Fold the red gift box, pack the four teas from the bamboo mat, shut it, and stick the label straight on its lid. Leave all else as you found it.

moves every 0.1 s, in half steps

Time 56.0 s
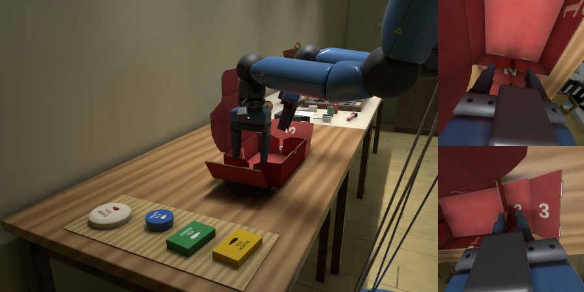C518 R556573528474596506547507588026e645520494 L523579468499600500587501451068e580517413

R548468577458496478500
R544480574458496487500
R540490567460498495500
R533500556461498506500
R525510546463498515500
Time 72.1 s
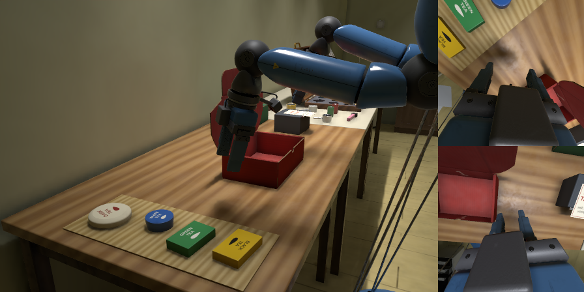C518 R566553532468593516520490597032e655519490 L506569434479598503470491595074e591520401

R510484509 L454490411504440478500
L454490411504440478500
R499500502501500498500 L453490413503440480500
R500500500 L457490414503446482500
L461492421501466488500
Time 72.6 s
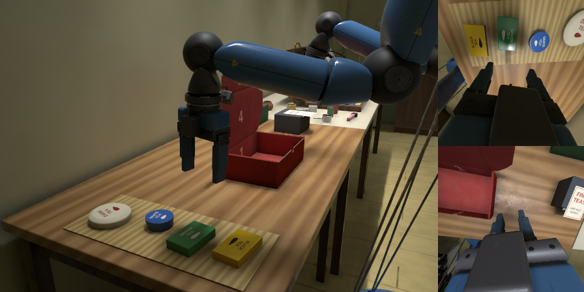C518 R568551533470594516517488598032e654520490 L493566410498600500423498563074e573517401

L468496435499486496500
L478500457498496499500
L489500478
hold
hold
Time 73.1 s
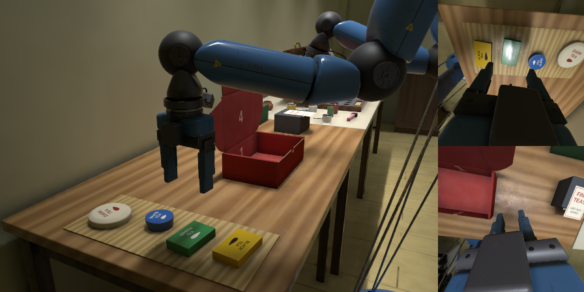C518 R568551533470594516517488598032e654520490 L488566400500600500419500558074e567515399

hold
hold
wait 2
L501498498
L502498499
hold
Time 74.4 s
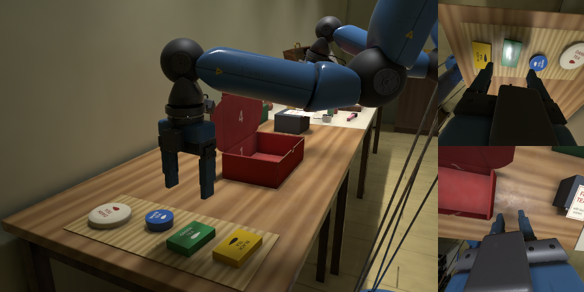C518 R568555533470594516517488598032e654523490 L488570400500600500419500558074e568519399

R500548500e502542499 L500548500e500542500
R498546499e502540499 L500544500e500540500
R500534500e500540500 L500534500e498538499
R500516500e498530501 L500516500e498530499
hold
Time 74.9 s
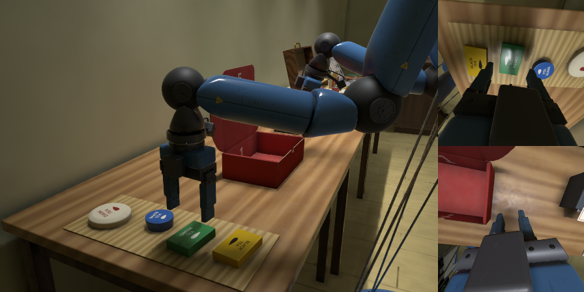C518 R568565533470594516517488598032e654534490 L488580400500600500419500558074e568530399

hold
hold
hold
L501542498
L503578497501498498500
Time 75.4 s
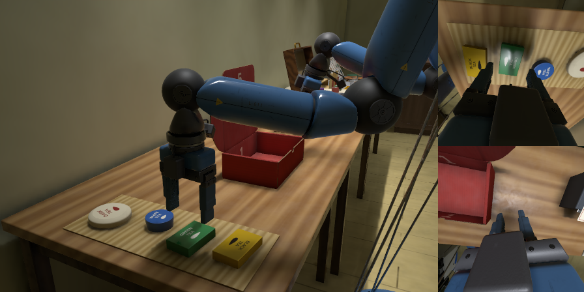C518 R568565533470594516517488598032e654534490 L488583400500600500419500558074e568530399

R500500500 L503576497
L500554500
L500528500
hold
hold
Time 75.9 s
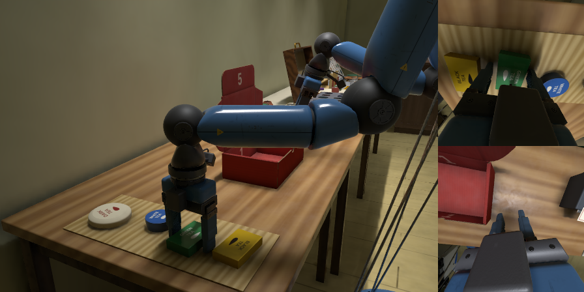C518 R568565533470594516517488598032e654534490 L488596399501600500418501558074e567530399

L500500500500500500497
L500500500
hold
L500500500500500500497
hold
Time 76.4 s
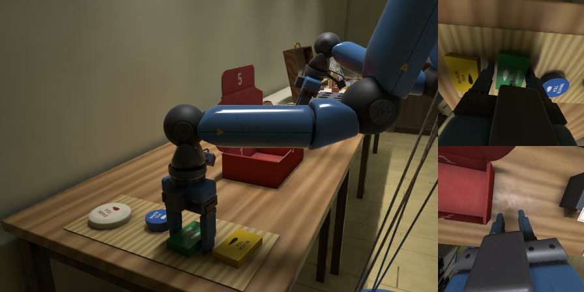C518 R568565533470594516517488598032e654534490 L488596399501600500418501558069e567530399

L500498500499500502497
hold
L500500500500500500497
hold
L500500500500500500497
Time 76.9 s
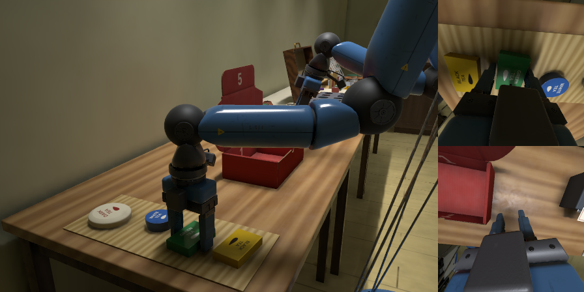C518 R568565533470594516517488598032e654534490 L488596399500600500418500558063e568530399

hold
L502500501500500500497
hold
L500498500500500500497
hold
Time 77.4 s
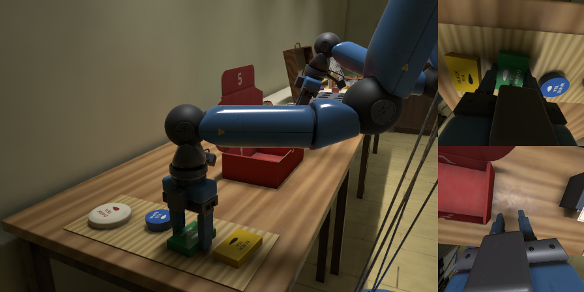C518 R568565533470594516517488598032e654534490 L488596399500600500418500558055e568530399

L500500500500500500497
L500500500
hold
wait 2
L500464500
L501428502
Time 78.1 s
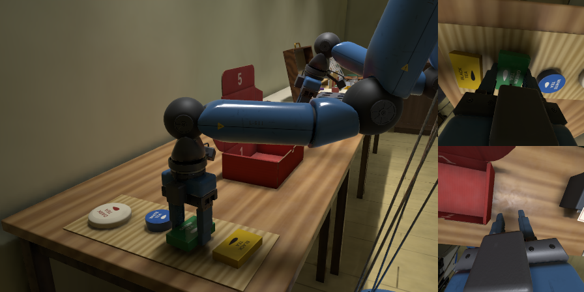C518 R568565533470594516517488598032e654534490 L488591400500600500418500558054e568530399

L513414522
L525416546502498501500
L533426563502496507500
L537440572503496513500
L543466586
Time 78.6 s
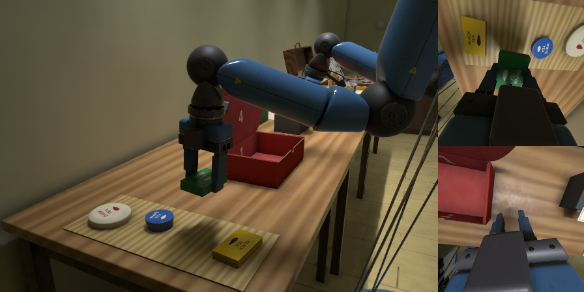C518 R568565533470594516517488598032e654534490 L496571415493600501417494556054e575532401

L549488596502498501500
L550498598502498499500
L550502600504498499500
L550502600504496499500
L552500601
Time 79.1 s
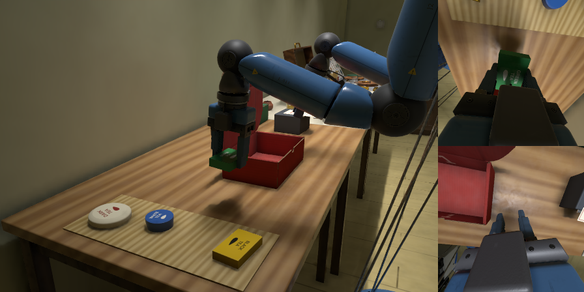C518 R568565533470594516517488598032e654534490 L509570442493600503416493553054e582533405

L552500601503498497500
L552500601503496497500
L550500600
L550500600502498499500
L550500600503498497500
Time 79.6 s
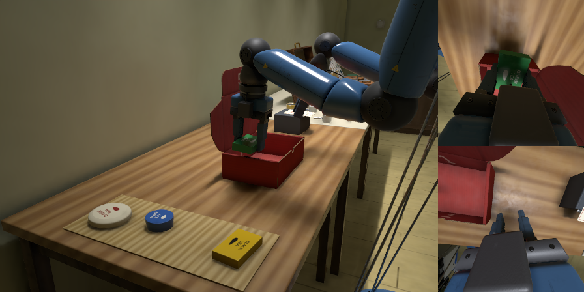C518 R568565533470594516517488598032e654534490 L523570469495600504414494551054e581532412

L550500600500496494500
L550498600496496493500
L550498600494498492500
L550500600495498495500
L547504595
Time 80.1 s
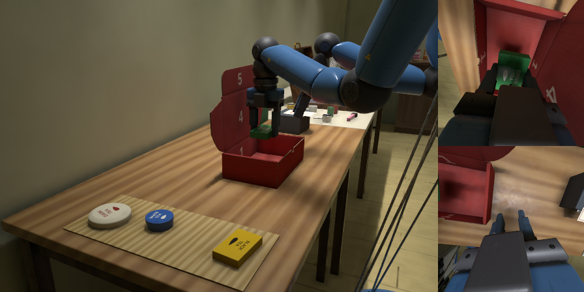C518 R568565533470594516517488598032e654534490 L537570497500600499413500549054e577527428

L539530577502498501500
L529560555
L516578527
L504584507
L498572499
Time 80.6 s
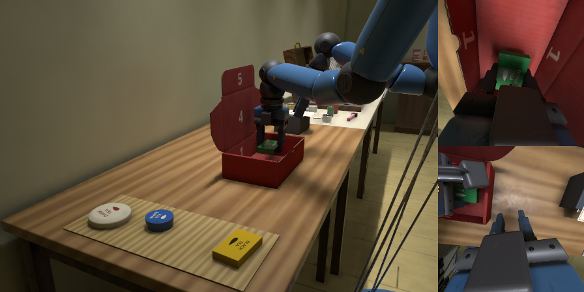C518 R568565533470594516517488598032e654534490 L542589507500600500412500548054e577525435

L498552499
L500532500
L500520500500500500513
L501510498
hold
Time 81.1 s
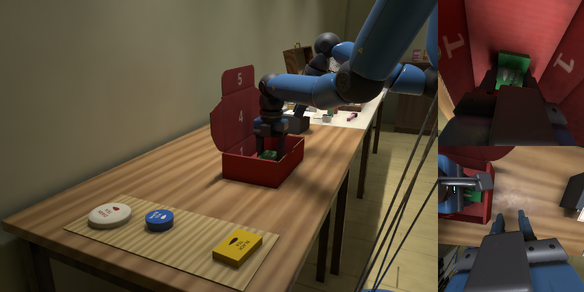C518 R568565533470594516517488598032e654534490 L542596507500600500412500548054e577524436

hold
hold
hold
L500492500
L500452500
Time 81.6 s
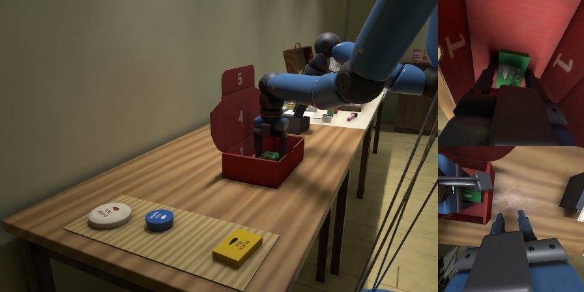C518 R568565533470594516517488598032e654534490 L542594507500600500412500548067e577524436

L498412499500500500507
L498402491
L494414476
L485450442500502500500
L475484408
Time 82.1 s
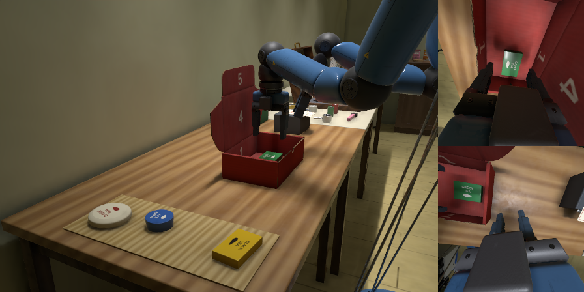C518 R568565533470594516517488598032e654534490 L540574498500600501413499549074e578527431

L471498393499504498500
L471500391500504500500
L473500393503502505500
L473500393506502508500
L472500395506504508500
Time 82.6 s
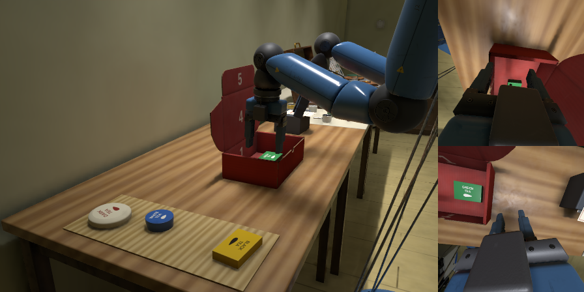C518 R568565533470594516517488598032e654534490 L532573468497600505414495551074e585533410

L473500393
L471500393499502504500
L469500392497504503500
L469500392495504503500
L471500393
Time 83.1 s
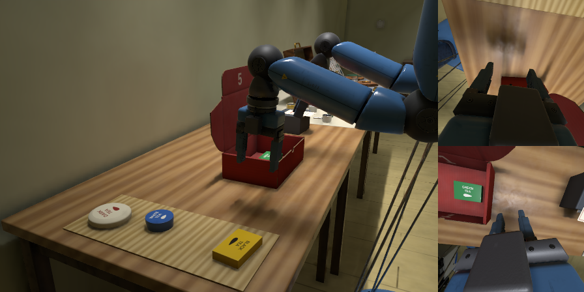C518 R568565533470594516517488598032e654534490 L524573439494600505416493554074e594534399

L471500393496502501500
L471500391496504501500
L469500392496504501500
L469502392496502501500
L471504393494502500500
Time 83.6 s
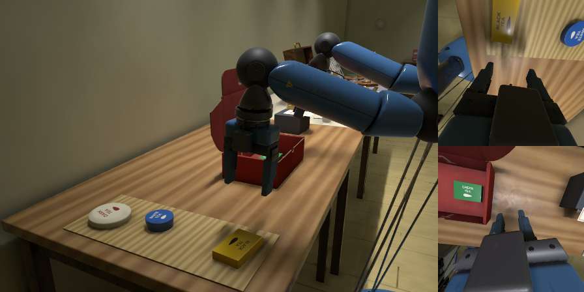C518 R568565533470594516517488598032e654534490 L516573409494600502418493556074e597534399

L472510397494502498500
L475528415496502493500
L482542437499500489500
L488532461498500491500
L494516482
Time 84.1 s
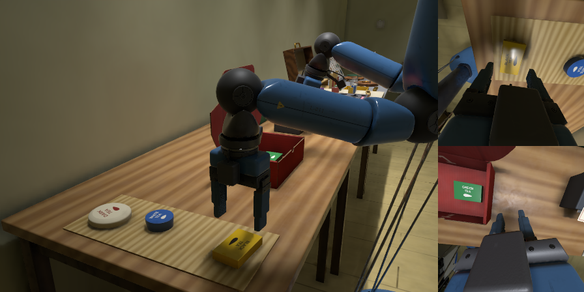C518 R568565533470594516517488598032e654534490 L511581392500600501418500557074e590534398

hold
L500500500
hold
hold
L497540497
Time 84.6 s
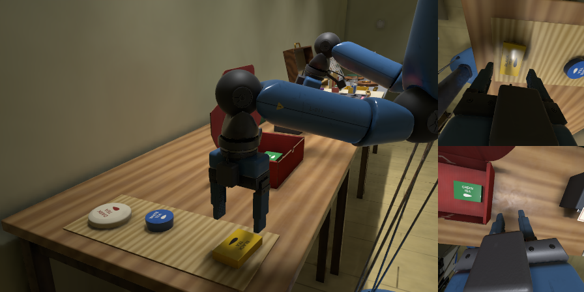C518 R568565533470594516517488598032e654534490 L510582391500600500418500557074e589534398

L495574497
L499570498
L500548500
L500526500
hold
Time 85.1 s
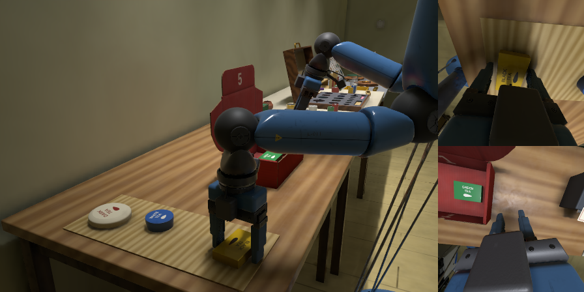C518 R568565533470594516517488598032e654534490 L510596391500600500418500557074e589534398

hold
L502498501500500500497
hold
L500500500
L500500500500500500497
hold
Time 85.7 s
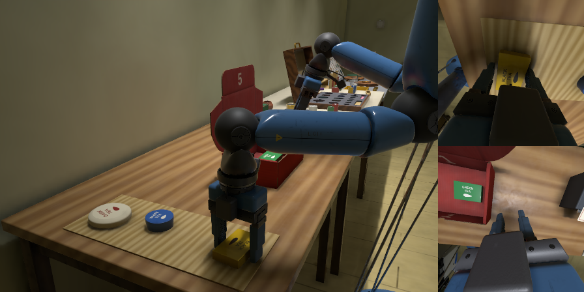C518 R568565533470594516517488598032e654534490 L510596391500600500418500557068e590534398

L500500500500500500497
hold
L500498500500500500497
hold
L500500500500500500497
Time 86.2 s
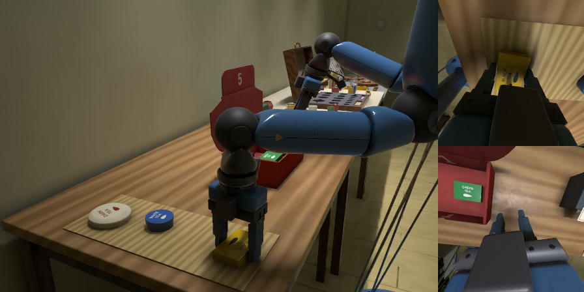C518 R568565533470594516517488598032e654534490 L510596391500600500418500557062e589534398

hold
L500500500500500500497
hold
L500500500500500500497
hold
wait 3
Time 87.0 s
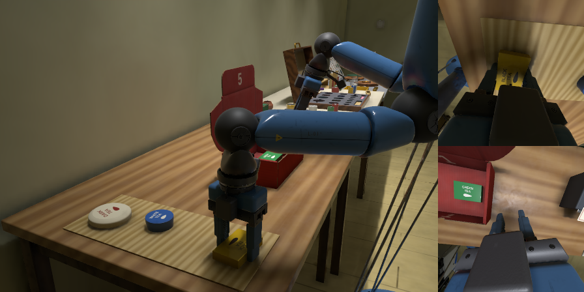C518 R568565533470594516517488598032e654534490 L510596391500600500418500557055e589534398

L500464500
L501428504
L505414526500498500500
L511414551501496502500
L515424568502496509500
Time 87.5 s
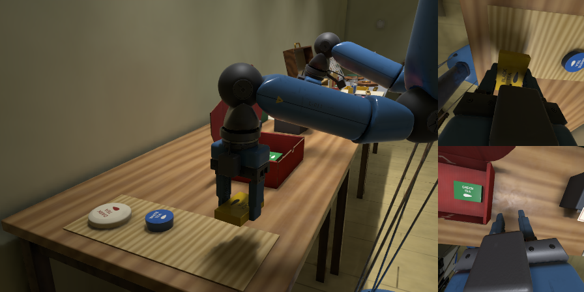C518 R568565533470594516517488598032e654534490 L512577398498600501417498556055e590534399

L516440579501496513500
L521466593502498507500
L522488603504498501500
L523500608504496499500
L524502610
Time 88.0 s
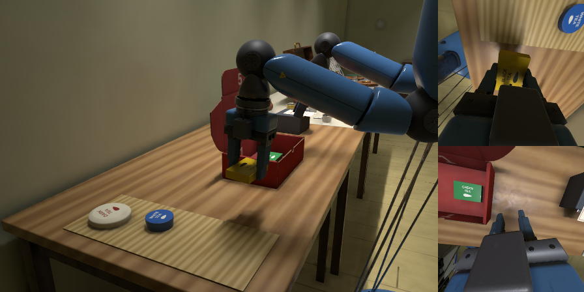C518 R568565533470594516517488598032e654534490 L518570425494600502416493553055e594534399

L524500610504498499500
L522500610504496499500
L522500610504496499500
L524500610503496497500
L524500612
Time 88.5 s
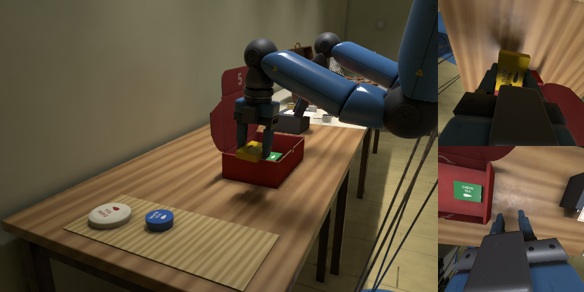C518 R568565533470594517517488598032e654534490 L524570455495600504414494550055e588534404

L522500611504498499500
L522500610504496499500
L523504608503496497500
L519528592496498493500
L515554568490500491500
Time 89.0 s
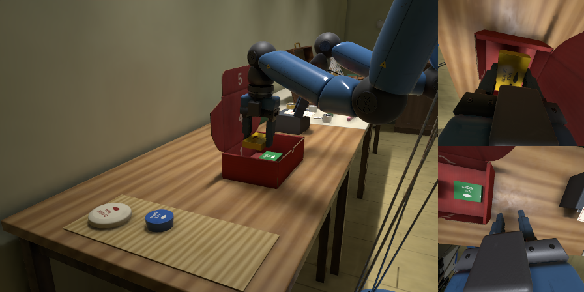C518 R568565533470594516517488598032e654534490 L530575483498600502413498549055e580531418

L507574537493500494500
L501584513
L500576500
L501558496
L501538498
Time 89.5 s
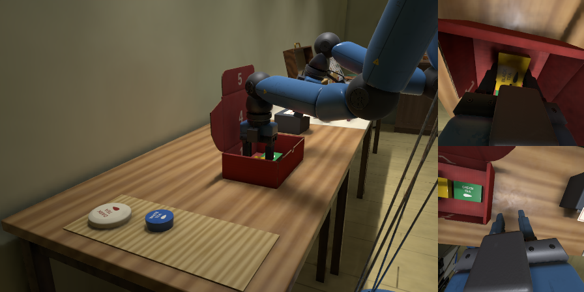C518 R568565533470594516517488598032e654534490 L531593485500600500413500548055e578530422

L500524500502500501513
hold
L500502500
hold
L501492498
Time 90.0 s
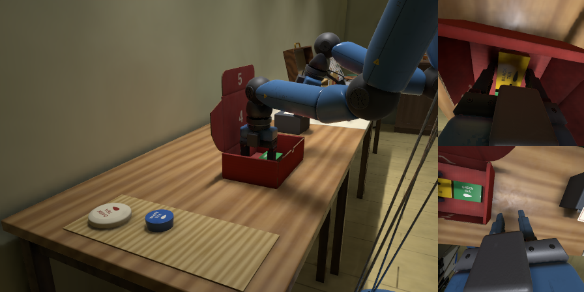C518 R568565533470594516517488598032e654534490 L531595486500600501413500548068e578530422

L501454498
L498414499500500500526
L496402493498502499500
L491412479498506501500
L476442444497516505500
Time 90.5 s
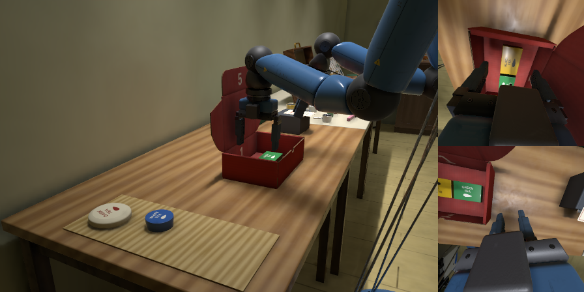C518 R568565533470594516517488598032e654534490 L529574482499600500414499552094e578530421

L460474411494526509500
L453488396492530508500
L451490398491532510500
L445492404493532511500
L437494413493530511500
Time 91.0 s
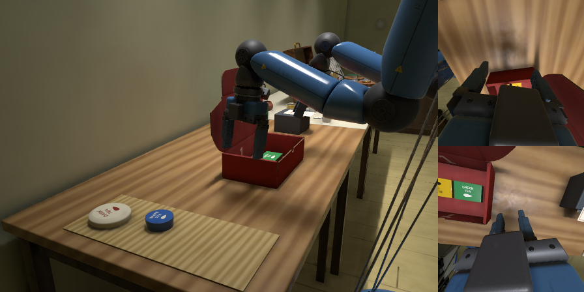C518 R568565533470594516517488598032e654534490 L515571455489599496433495574094e582532410

L421496425491530510500
L407500436491530512500
L402502441493530512500
L399502444493532511500
L395502451491532510500
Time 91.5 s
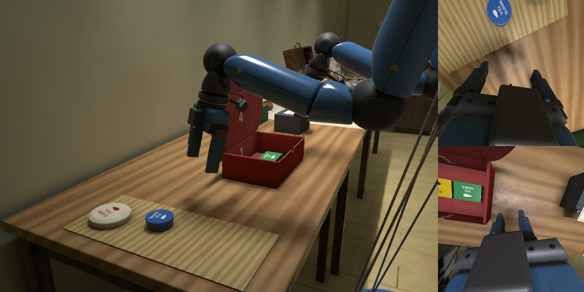C518 R568565533470594516517488598032e654534490 L489571438478597494458496591094e574531409

L393504459493530512500
L392508463493530512500
L391510465493530511500
L393514465494528509500
L399520467495522509500
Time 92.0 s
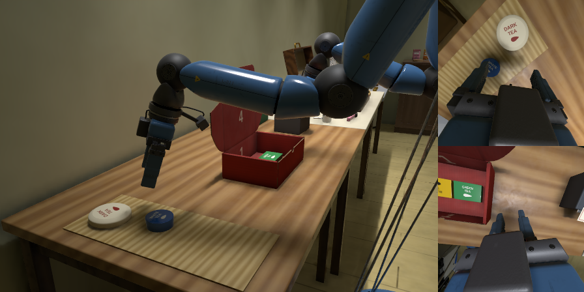C518 R568565533470594516517488598032e654534490 L460574428469595496484499599094e557525410

L422526473496512507500
L449528482499504504500
L471520492
L485510496
hold
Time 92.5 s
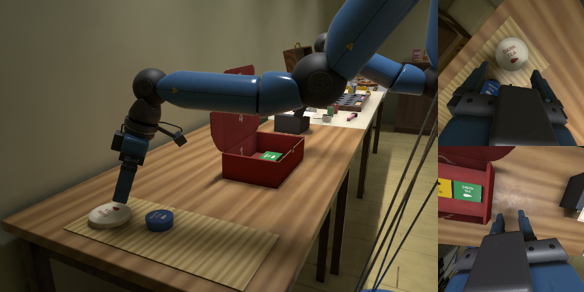C518 R568565533470594516517488598032e654534490 L450580425466594496487500599094e548520409

hold
hold
hold
L490540499
L480576497
L482572497
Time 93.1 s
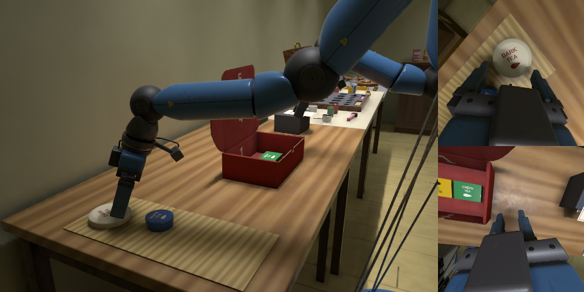C518 R568565533470594516517488598032e654534490 L447590424466594496488500599094e544518410

L486546498
L482522497
L476506496
L472502497
L474502497
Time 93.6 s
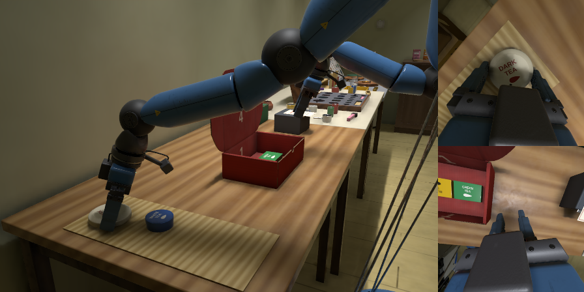C518 R568565533470594516517488598032e654534490 L441595424466594496487499599094e534510411

L484500498
hold
hold
L500500500500502500497
hold
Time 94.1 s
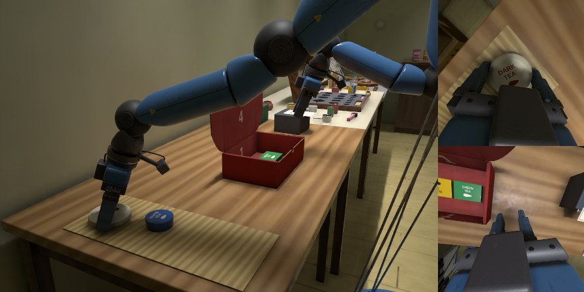C518 R568565533470594516517488598032e654534490 L440595424466594496488500599094e531506412

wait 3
L500500500500500500497
hold
L500500500500500500497
hold
L500500500500500500497
hold
hold
L500464500
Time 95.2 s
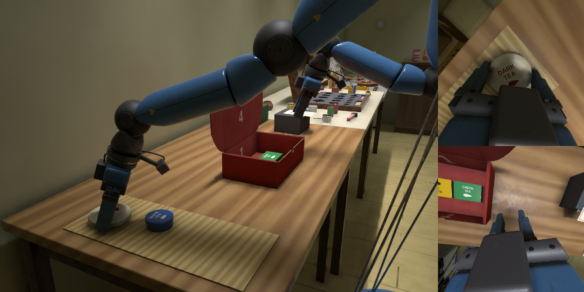C518 R568565533470594516517488598032e654534490 L440595423466594496488500599091e530506412

L504430501
L523420506500498500500
L542424511
L560432516500498500500
L575442522500496500500
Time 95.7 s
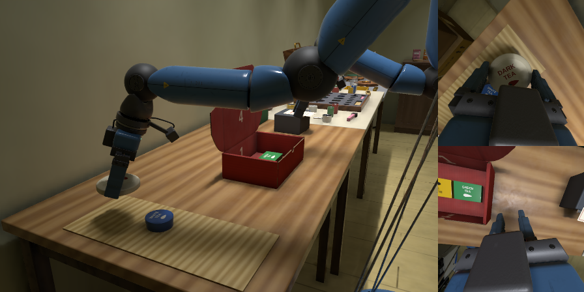C518 R568565533470594516517488598032e654534490 L448576426466594496487500599091e545519410

L588462528500496500500
L599482531500496500500
L608496531500496500500
L608500531501496498500
L608500531501496498500
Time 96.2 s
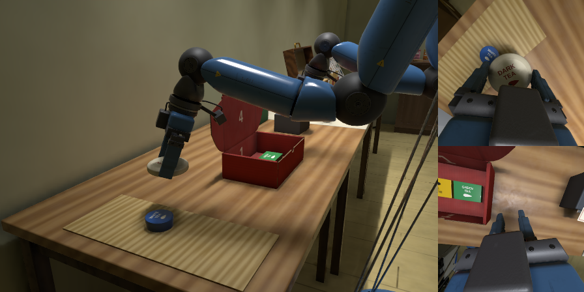C518 R568565533470594516517488598032e654534490 L475570434466594495483499599091e568529409

L608500531
L604502538498496499500
L599500549
L598500557501496498500
L597500557501496498500
